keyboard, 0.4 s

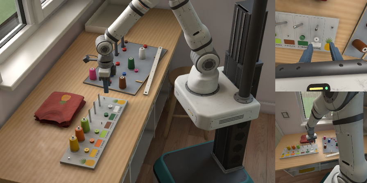R -164 1052 1450, -1 100 0, 9 0 100, 45. Base. Camera 1176, -1 60 80, 100 2 0

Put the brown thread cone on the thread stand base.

> d35 f8 w86 e7
